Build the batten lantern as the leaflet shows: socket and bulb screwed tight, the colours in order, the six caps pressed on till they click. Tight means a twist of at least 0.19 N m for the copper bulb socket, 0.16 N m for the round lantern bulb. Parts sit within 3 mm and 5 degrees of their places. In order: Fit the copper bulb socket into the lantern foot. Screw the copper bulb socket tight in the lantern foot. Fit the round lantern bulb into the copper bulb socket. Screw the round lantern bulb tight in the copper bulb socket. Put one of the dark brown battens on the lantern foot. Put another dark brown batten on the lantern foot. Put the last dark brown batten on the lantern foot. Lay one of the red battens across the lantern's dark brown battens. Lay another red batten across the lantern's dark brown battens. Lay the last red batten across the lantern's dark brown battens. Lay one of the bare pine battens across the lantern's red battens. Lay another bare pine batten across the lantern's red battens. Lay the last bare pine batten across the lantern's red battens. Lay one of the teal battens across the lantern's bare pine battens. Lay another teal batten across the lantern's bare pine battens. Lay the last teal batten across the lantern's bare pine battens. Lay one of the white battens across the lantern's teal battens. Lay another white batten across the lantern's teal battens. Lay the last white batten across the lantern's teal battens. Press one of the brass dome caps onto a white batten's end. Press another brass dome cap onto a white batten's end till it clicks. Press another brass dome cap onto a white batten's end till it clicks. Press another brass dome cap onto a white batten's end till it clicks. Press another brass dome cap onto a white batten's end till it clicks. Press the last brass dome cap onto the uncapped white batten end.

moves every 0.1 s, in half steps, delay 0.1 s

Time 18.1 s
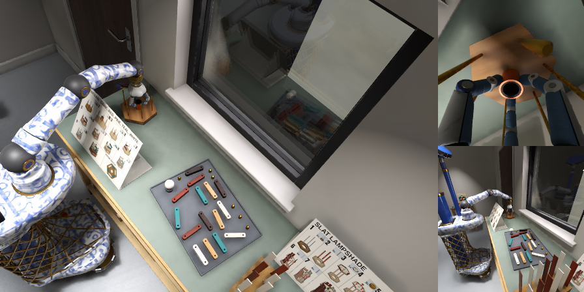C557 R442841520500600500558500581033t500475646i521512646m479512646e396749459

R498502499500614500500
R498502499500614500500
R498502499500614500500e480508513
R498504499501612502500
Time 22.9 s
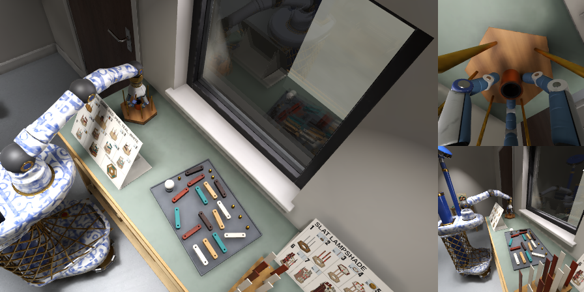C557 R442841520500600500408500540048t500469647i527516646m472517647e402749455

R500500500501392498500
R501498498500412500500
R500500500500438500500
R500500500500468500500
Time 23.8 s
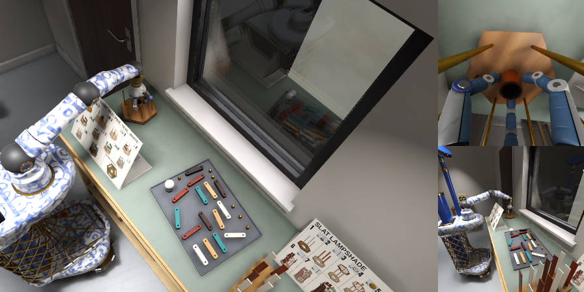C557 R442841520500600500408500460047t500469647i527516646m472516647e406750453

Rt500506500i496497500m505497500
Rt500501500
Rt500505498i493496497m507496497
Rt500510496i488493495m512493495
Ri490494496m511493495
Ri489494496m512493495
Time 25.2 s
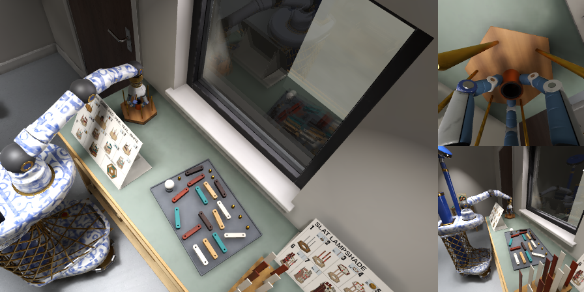C557 R442841520500600500417500556034t500476646i522512646m479513646e403750455

R500498500502612501500m514490493
R500498500502612501500t500512495i484492493m514489493
R500498500500612500500t500513495
R500498500499612502500
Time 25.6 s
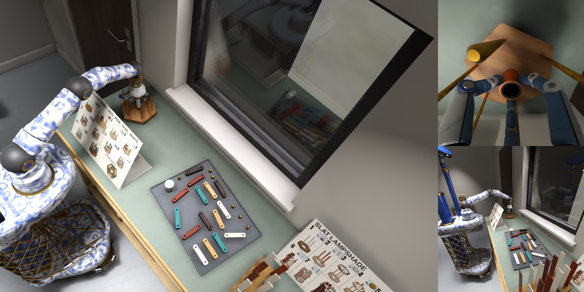C557 R442841520500600500489500599033t500476646i522512646m479513646e399749457

R500498500499612502500
R500498500500612500500
R500498500500612500500
R500498500500612500500
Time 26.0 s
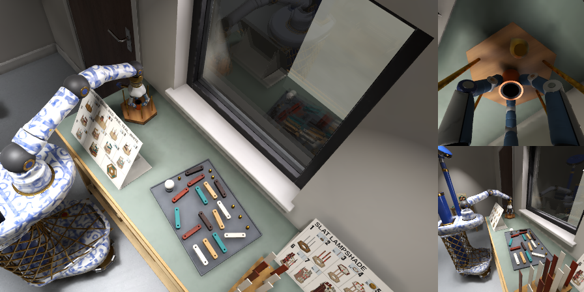C557 R442841520500600500568500573033t500476646i521512646m478513646e396750460

R500498500500612500500
R500498500500612500500
R498498499500614500500t500512495i486493493m514490493
R498498499500614500500
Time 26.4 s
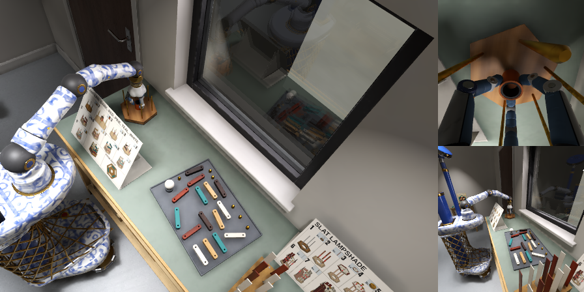C557 R442841520500600500600500496033t500476646i521512646m478512646e393751462

R498498499500612500500
R498498499500612500500e480508513
R498498499500612500500i484492493
R498498499500612500500
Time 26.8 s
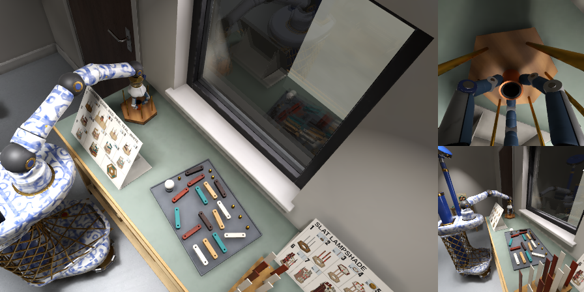C557 R442841520500600500562500421033t500476646i522512646m479513646e389752464

R498498499500600500500
R498498499500576500500
R498498499500548500500
R498498499500520500500
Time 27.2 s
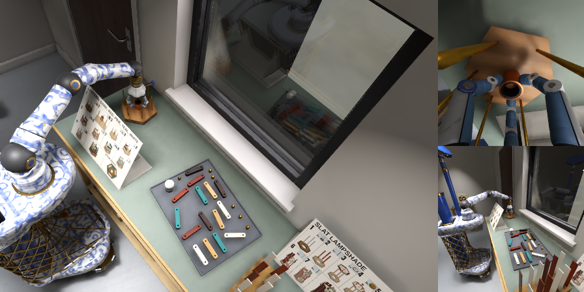C557 R442841520500600500500500400033t500476646i522512646m479513646e387753466

R498498499500504500500
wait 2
Rt500506498i492496497m507494497
Rt500501500i499500500m501500500
Rt500499500i501500500m499500500
Rt500498500i501501500m498501500
R498500499i501501500
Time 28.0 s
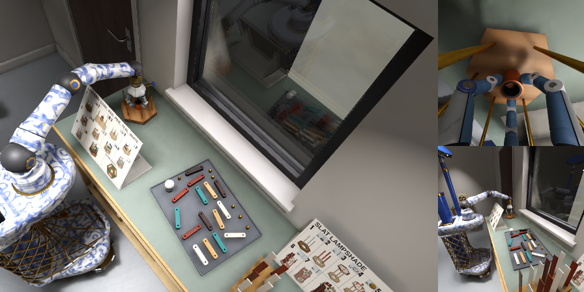C557 R442841520500600500494500400037t500474647i524513647m478514647e386753466

Rt500497500i501501500m497501500
Rt500495500i503503500m496502500
Ri503503499
Ri502502500
hold
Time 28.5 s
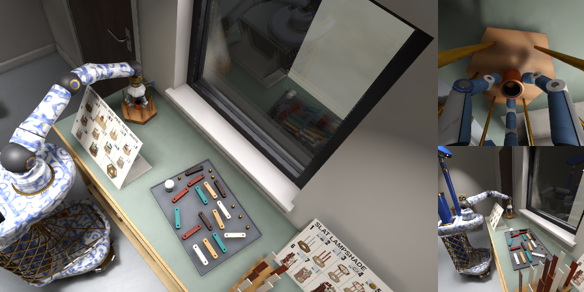C557 R442841520500600500495500400045t500469647i527515647m474515646e386753466

R500500500500488500500m499500500
R500500500500464500500
R502498499500436500500
R501498498500408500500
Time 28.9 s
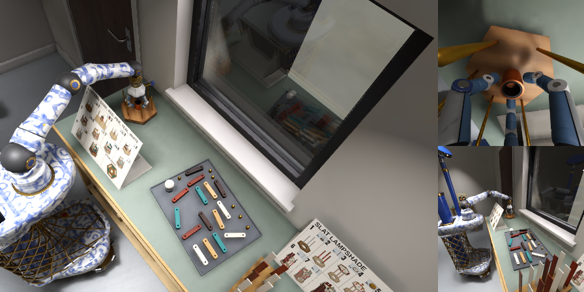C557 R442841520500600500507500400048t500469647i528516647m473516646e387753466

R500498500500392500500
R500500500500388500500
R500500500500388500500
R500498500500388500500
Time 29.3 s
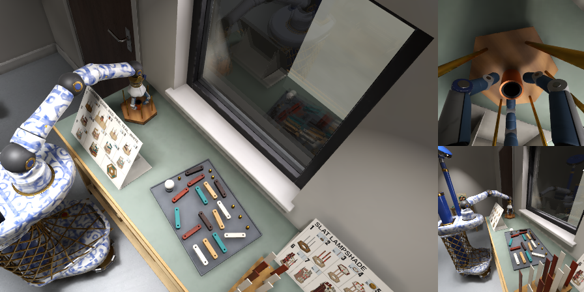C557 R442841520500600500575500434048t500469647i528516647m472516647e390752464

R500498500500388500500
R500500500500388500500
R501500498500388500500
R501498498500388500500
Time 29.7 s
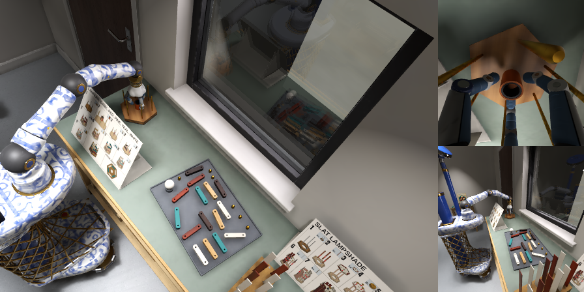C557 R442841520500600500599500514048t500469647i528516647m472516647e393750462

R502498501500388500500
R500500500500388500500
R501500498500388500500
R501498498500388500500e510498494
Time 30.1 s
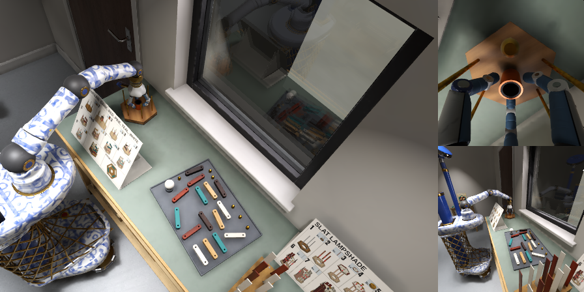C557 R442841520500600500554500584048t500469647i528516647m472516647e396749459

R500500500500388500500
R500500500500388500500
R501500498500388500500
R500498500500388500500
